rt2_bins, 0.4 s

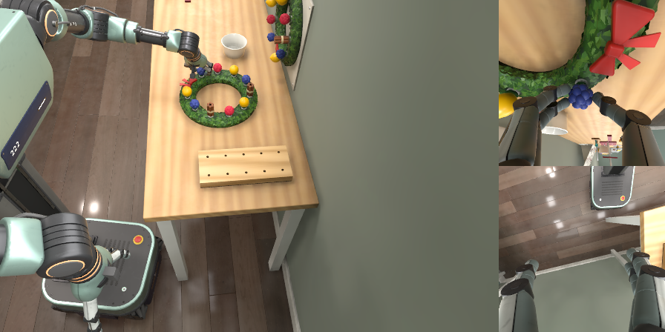R 396 -331 343, 0 0 -100, 0 100 0, 126, tips 0 -75 146, 12 74 147, -12 74 147. L 398 654 68, 5 48 -88, -100 9 -1, 32, tips 0 24 145, 12 -25 147, -12 -25 147. Base. Camera 641 -489 1048, 0 57 -82, 99 8 6

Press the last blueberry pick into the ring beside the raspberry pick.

0 128 128 128 128 128 128 0 128 128 128 128 128 128 128 128 128 128 128 137 128 128 128 129 128 145 128 128 115 128 128 113 128 128 128 128
